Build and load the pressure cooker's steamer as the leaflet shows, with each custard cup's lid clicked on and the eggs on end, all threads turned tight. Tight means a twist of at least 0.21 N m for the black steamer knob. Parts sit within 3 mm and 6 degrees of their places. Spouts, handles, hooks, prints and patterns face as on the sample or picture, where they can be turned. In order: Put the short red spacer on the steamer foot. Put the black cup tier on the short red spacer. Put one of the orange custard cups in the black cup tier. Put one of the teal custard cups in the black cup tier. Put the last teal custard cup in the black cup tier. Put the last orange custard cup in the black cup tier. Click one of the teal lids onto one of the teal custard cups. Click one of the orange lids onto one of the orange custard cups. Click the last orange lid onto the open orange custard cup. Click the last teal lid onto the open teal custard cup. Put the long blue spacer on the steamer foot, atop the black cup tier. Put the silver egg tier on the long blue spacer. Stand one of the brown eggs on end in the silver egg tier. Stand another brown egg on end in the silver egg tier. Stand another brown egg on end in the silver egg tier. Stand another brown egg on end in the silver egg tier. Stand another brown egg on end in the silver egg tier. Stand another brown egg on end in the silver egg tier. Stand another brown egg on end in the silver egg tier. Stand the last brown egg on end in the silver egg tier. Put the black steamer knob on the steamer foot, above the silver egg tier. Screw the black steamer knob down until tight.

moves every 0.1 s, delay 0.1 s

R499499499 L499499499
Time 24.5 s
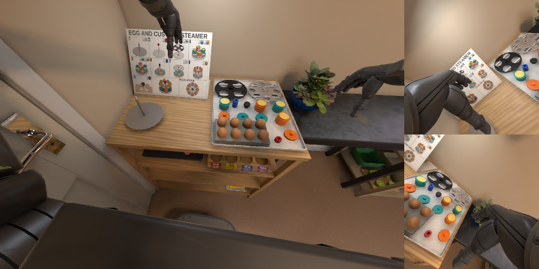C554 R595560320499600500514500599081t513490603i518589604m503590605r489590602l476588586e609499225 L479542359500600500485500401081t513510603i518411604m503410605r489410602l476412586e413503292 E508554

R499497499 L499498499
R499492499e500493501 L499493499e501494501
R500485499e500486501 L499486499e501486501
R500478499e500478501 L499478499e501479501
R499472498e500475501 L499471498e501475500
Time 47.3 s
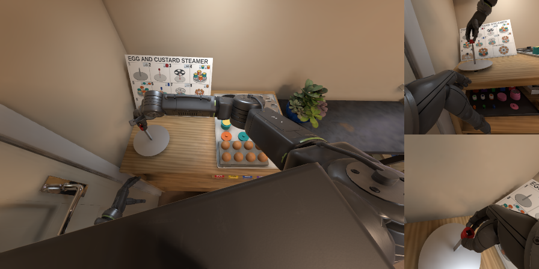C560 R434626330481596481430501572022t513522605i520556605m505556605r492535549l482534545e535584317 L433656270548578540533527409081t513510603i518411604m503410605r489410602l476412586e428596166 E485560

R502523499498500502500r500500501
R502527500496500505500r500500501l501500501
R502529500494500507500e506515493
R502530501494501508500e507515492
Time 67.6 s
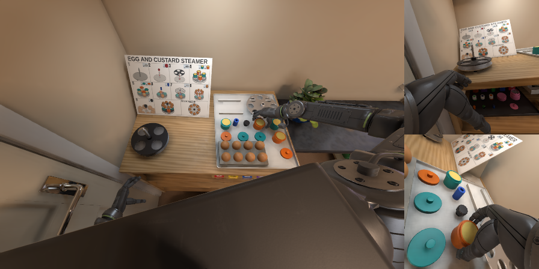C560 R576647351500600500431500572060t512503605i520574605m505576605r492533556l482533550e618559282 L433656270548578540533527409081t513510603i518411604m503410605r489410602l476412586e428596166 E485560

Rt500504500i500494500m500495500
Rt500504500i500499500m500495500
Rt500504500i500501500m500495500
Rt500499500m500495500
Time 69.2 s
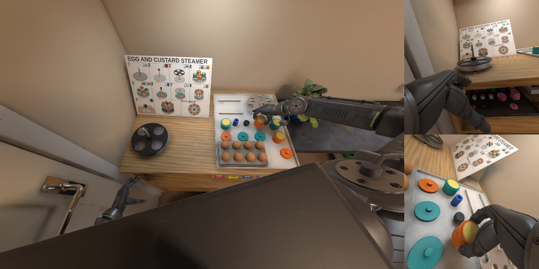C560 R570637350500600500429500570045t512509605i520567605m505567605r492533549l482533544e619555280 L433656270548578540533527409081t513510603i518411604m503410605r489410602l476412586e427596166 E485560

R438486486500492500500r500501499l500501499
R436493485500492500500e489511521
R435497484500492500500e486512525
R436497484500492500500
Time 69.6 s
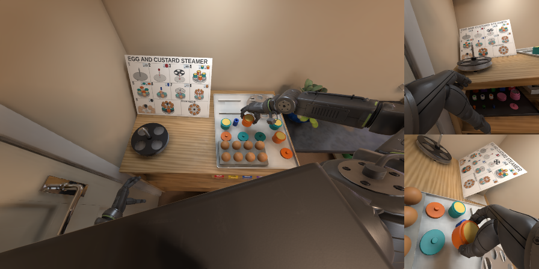C560 R547632345500600500422500562045t512509605i520567605m505567605r492534548l482534543e616558286 L433656270548578540533527409081t513510603i518411604m503410605r489410602l476412586e427596166 E485560

R436498484500491501500t501512499r500501499l500501500
R436498484500491501500
R435499484500491501500
R435498484500492500500
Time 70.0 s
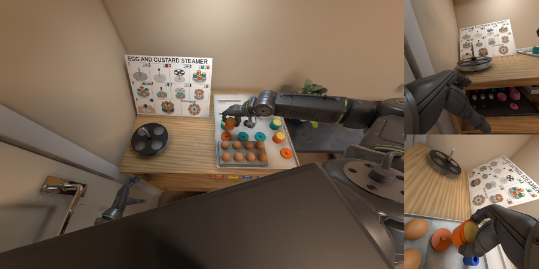C560 R524632339500600500415500553045t512509604i520567605m505567605r492535547l482535543e608565296 L433656270548578540533527409081t513510603i518411604m503410605r489410602l476412586e428596166 E485560

R435498484500492500500r499501499
R436498484501492500500e459520532
R436498483501491501500e456518530
R436498483500491501500e452517528
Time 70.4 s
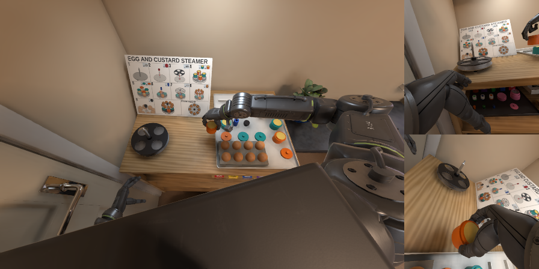C560 R505631335501600500411500546045t512509604i520567605m505567605r491536547l482535543e594573307 L433656270548578540533527409081t513510603i518411604m503410605r489410602l476412586e428596166 E485560

R436498484500491501500e449516526
R436498484500492500500
R437498484501492500500
R437498483500492500500
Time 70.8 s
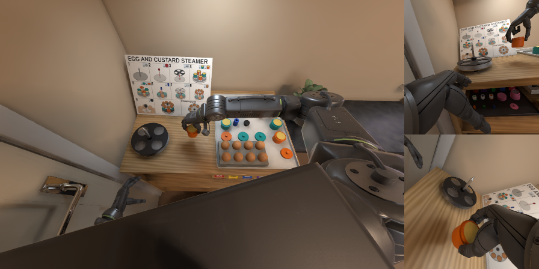C560 R479631329501600500406501535045t512509604i520567605m505567605r491536547l482535543e575578316 L433656270548578540533527409081t513510603i518411604m503410605r489410602l476412586e428596166 E485560

R437498483500491501500
R437498483500491501500
R442499485501492501500e443503506
R448500486501493501500
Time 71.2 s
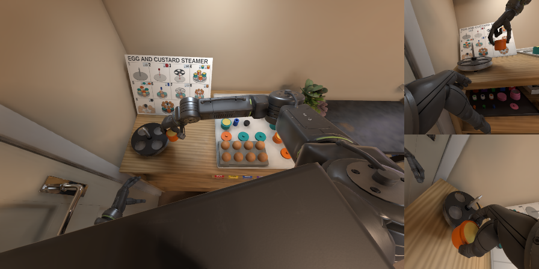C560 R460631324500600499403501526045t512509604i520567605m505567605r491536547l482535543e555581320 L433656270548578540533527409081t513510603i518411604m503410605r489410602l476412586e428596166 E485560

R459502489500495501500
R470504492500496501500
R482505495
R491506497
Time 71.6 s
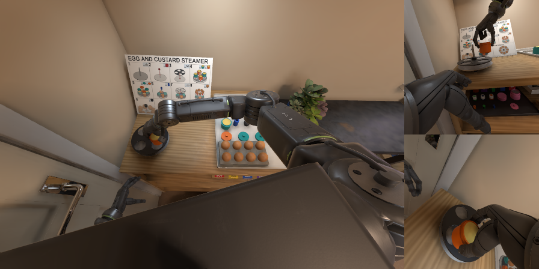C560 R446632320500600499402500520045t512509604i520567605m505567605r491536547l482535543e543582319 L433656270548578540533527409081t513510603i518411604m503410605r489410602l476412586e428596166 E485560

hold
hold
hold
hold
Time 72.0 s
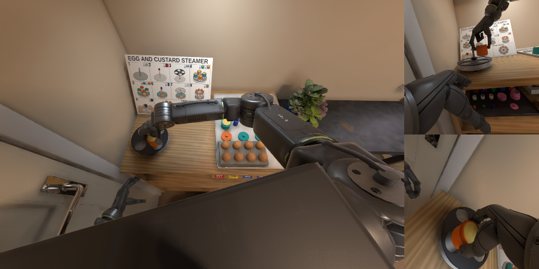C560 R444633320500600500402500520045t512509604i520567605m505567605r491536547l482535543e542582319 L433656270548578540533527409081t513510603i518411604m503410605r489410602l476412586e428596166 E485560

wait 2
R503500499
hold
R503499500
R502499500
hold
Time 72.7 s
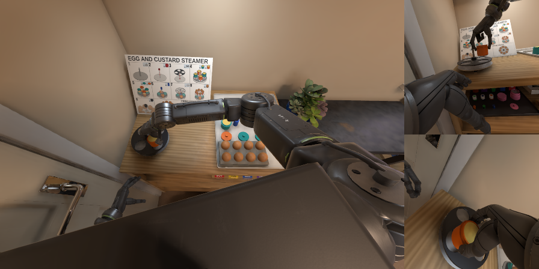C560 R444633320500600500402500520045t512509604i520567605m505567605r491536547l482535543e542582319 L433656270548578540533527409081t513510603i518411604m503410605r489410602l476412586e428596166 E485560

hold
R501506497502500500500
R502513496504500500500
R502518495504500500500
R501517497503500500500
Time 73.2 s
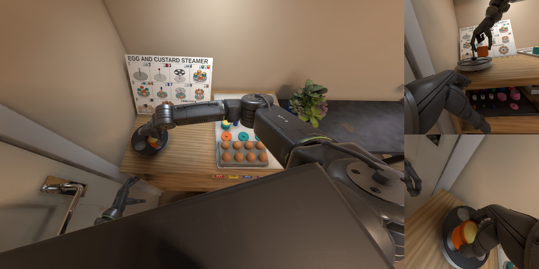C560 R445636319500600502402499519045t512509604i520567605m505567605r491536547l482535543e542585318 L433656270548578540533527409081t513510603i518411604m503410605r489410602l476412586e428596166 E485560

R500513499502500500500t502512499
R498509501
R499509501
R500511500
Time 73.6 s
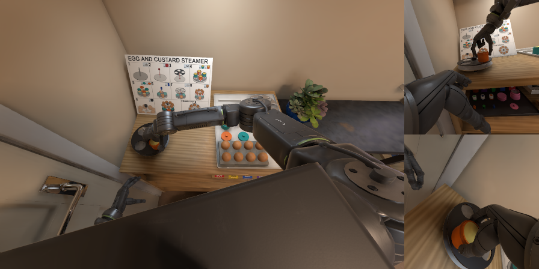C560 R444641319500600505402499520045t513509604i520567605m505567605r491536547l482535543e541587317 L433656270548578540533527409081t513510603i518411604m503410605r489410602l476412586e428596166 E485560

R501511499
R501509499t500509500i499496500m500496500
R501505499t500503500i500499500m500499500
Rt500499500i500501500m500501500
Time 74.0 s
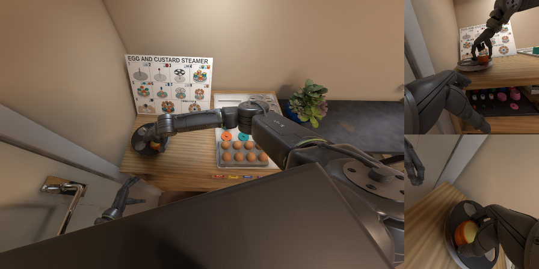C560 R444645319500600505402499519045t513509605i520567605m505568605r491536547l482535543e541588315 L433656270548578540533527409081t513510603i518411604m503410605r489410602l476412586e428596166 E485560

Rt500499500i500501500
Rt500499500i500502500m500502500
Rt500498500i500502500m500502500
Rt500495500i500506500m500506500r500499501l500500501
Rt500493500i500509500m500508500r500498503l500500502
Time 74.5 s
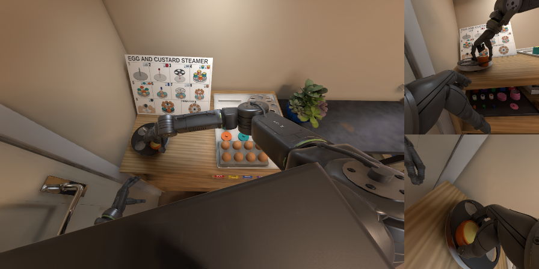C560 R444645319500600505402499520051t513506605i520570605m506570605r491536547l482535543e541589315 L433656270548578540533527409081t513510603i518411604m503410605r489410602l476412586e428596166 E485560

Rt500495500r500499505l500499503
Rl501498505
Rr500500502
Rr500500502l500500502
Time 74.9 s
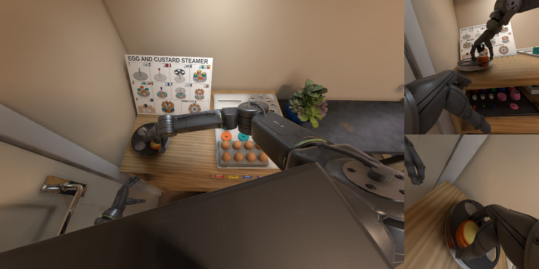C560 R444645319500600505402499520065t513500605i520578605m506578605r491534552l482534547e541589315 L433656270548578540533527409081t513510603i518411604m503410605r489410602l476412586e428596166 E485560

Rl500500501
Rr500500502l500500501
R501498499
R501490499r500500502
R501479499
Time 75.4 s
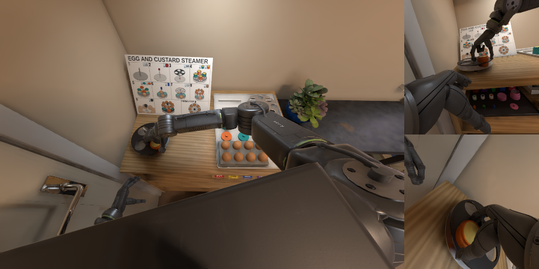C560 R444644319500600505402499520065t513500605i520578605m506578605r491534554l482533549e541588316 L433656270548578540533527409081t513510603i518411604m503410605r489410602l476412586e428596166 E485560

R501463500e503481511
R503452500t500498500i500502500m500503500e504475513
R512447504e513473514
R525452508499501500500e525475513
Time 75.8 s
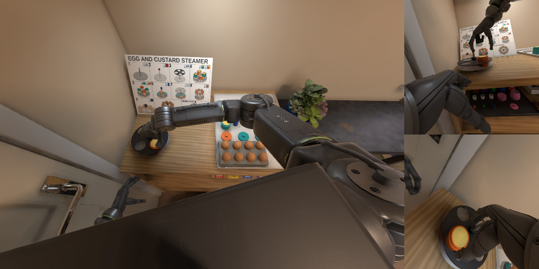C560 R445630320500600505402499520069t513499605i520580605m506580605r491534555l482533549e543581320 L433656270548578540533527409081t513510603i518411604m503410605r489410602l476412586e428596166 E485560

R541468514499502500500e540481509
R553485518499503500500e551487504
R560498521499503500500
R562504522499504500500
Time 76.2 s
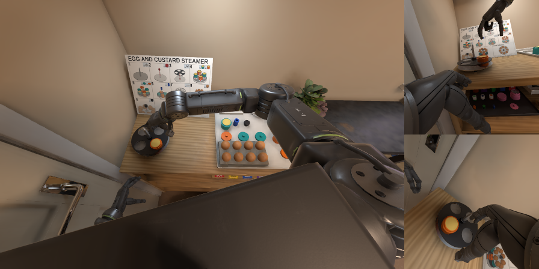C560 R461622326500600504403499522070t513498605i520580605m506580605r491534555l482533549e559576322 L433656270548578540533527409081t513510603i518411604m503410605r489410602l476412586e428596166 E485560

R562506522499504500500
R562507522499504499500
R562507522499503499500
R562507522498503499500
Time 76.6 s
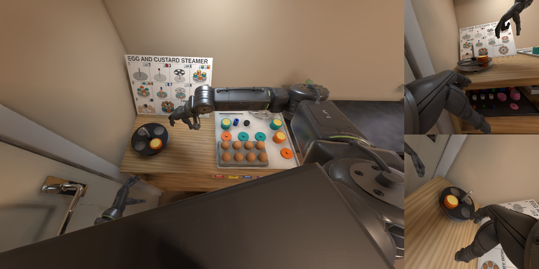C560 R482624334500600503404499527070t513498605i520580605m506580605r491534555l482533549e578573317 L433656270548578540533527409081t513510603i518411604m503410605r489410602l476412586e428596166 E485560

R561507522498503500500
R561507522499503500500e543485478
R561507522499503500500e539484478
R561506522499504499500
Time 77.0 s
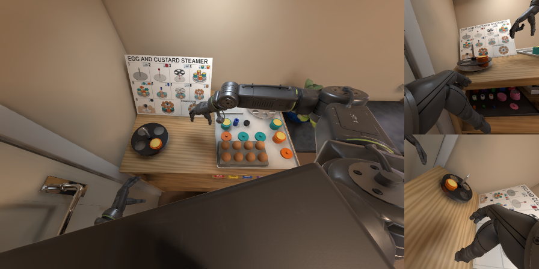C560 R503627342500600502405499530070t513498605i520580605m506580605r491534555l482533549e594569309 L433656270548578540533527409081t513510603i518411604m503410605r489410602l476412586e428596166 E485560

R561506521499504500500
R559507521499504500500
R554511519
R545514516500502499500
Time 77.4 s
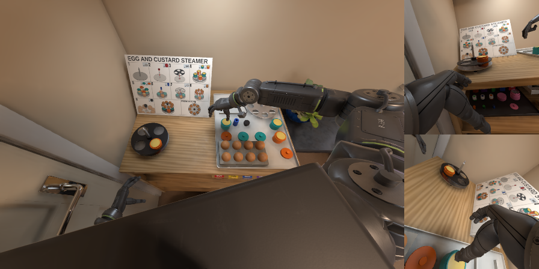C560 R526630350499600500406499535070t513498605i520580605m506580605r491534555l482533549e604565301 L433655270548578540533527409081t513510603i518411604m503410605r489410602l476412586e427596166 E485560

R529519510
R515520505500501499500
R504517501
R500512499
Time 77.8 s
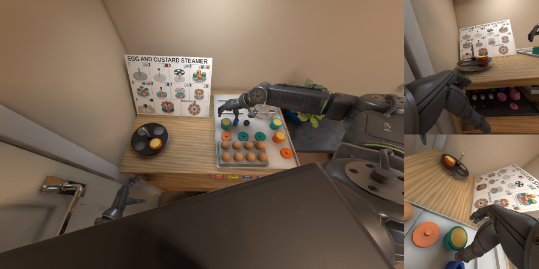C560 R532636352500600500407500536070t513498605i520580605m506580605r491534555l482533549e605566299 L433655270548578540533527409081t513510603i518411604m503410605r489410602l476412586e427596166 E485560

R500506499
R500503499
hold
hold
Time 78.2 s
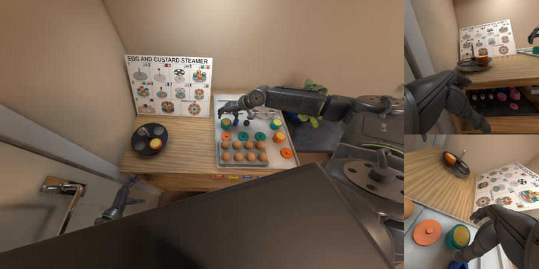C560 R532638352500600500407500536070t513498605i520580605m506580605r491534555l482533549e605567299 L433655270548578540533527409081t513510603i518411604m503410605r489410602l476412586e427596166 E485560

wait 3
R499499499
hold
R498499499
R499499499
hold
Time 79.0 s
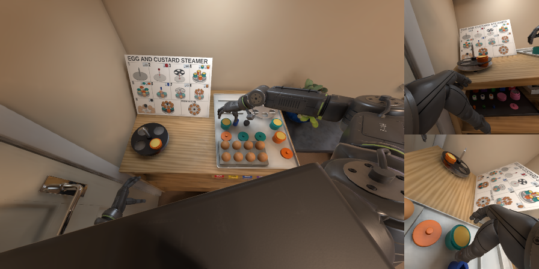C560 R531638352500600500407500536070t513498605i520580605m506580605r491534555l482533549e605567300 L433655270548578540533527409081t513510603i518411604m503410605r489410602l476412586e427596166 E485560

hold
R500507499
R501515498
R501521498
R500520499t500502500i500497500m500497500l501499501
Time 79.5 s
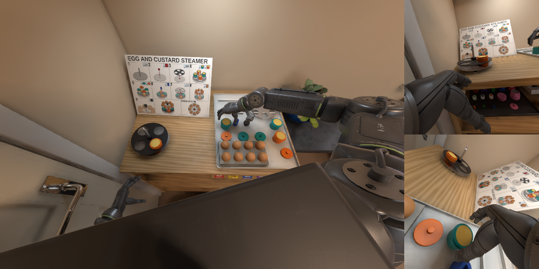C560 R532642352500600500407500536070t513498605i520580605m506580605r491534555l482533549e604569300 L433655270548578540533527409081t513510603i518411604m503410605r489410602l476412586e427596166 E485560

R500516499t500505500i500495500m500495500
R500510499m500495500
R500505499t500504500i500495500m500495500
Rt500504500i500495500m500495500
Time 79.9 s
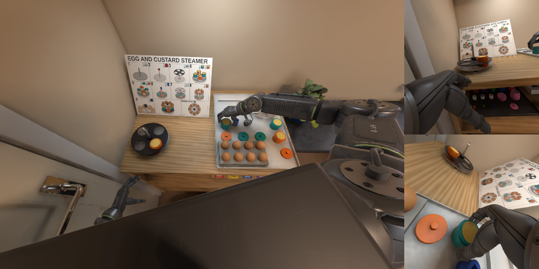C560 R531647352500600500407500536059t513503605i520575605m506575605r491534555l482532550e603571300 L433655270548578540533527409081t513510603i518411604m503410605r489410602l476412586e427596166 E485560

Rt500504500i500495500m500495500
Rt499504500i500495500m500495500
Rt499504500i500495500m500495500
Rt500499500i499500500m500495500
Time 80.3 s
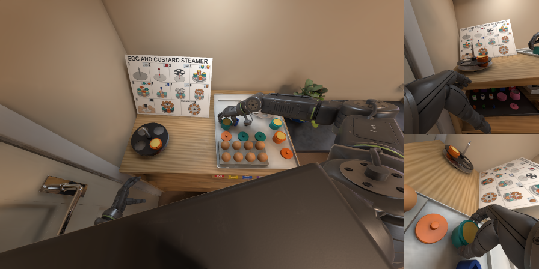C560 R532647352500600500407500536050t512506605i520569605m505569605r491534555l482532550e603571300 L433655270548578540533527409081t513510603i518411604m503410605r489410602l476412586e427596166 E485560

Rt500502500i499499500m500499500
Rt501507500i499497500m500498499r500500499l500500499
Rt501513499i500494500m500496499r500500497l500500498
Rt501513499m500495499l501500498
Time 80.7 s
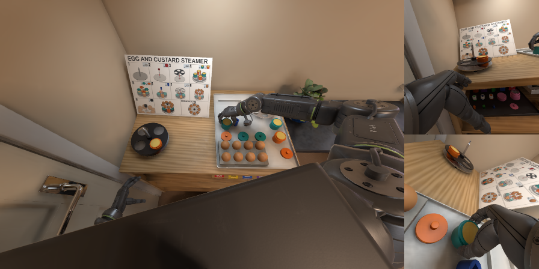C560 R532647352500600500407500536048t513508605i520569605m505568605r491534554l482533549e603571300 L433655270548578540533527409081t513510603i518411604m503410605r489410602l476412586e427596166 E485560

Rt500513499i500493499m500493499l501500498
R499497499i499492499m500492499r500500498l501500498
R499489499r500500498l500500498e502492501
R498477499t501513499m500494499r500500498l500500498
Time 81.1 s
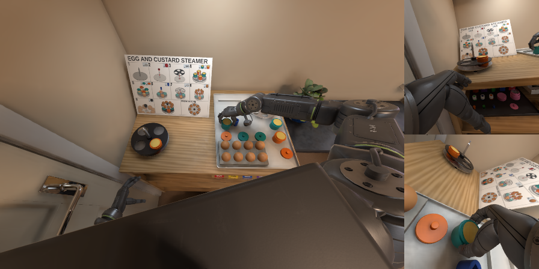C560 R531646352500600500407500536046t513509604i520567605m506567605r491534552l483533547e603571300 L433655270548578540533527409081t513510603i518411604m503410605r489410602l476412586e427596166 E485560

R492462498
R483451496r500500498l500501498
R470448494
R458451492
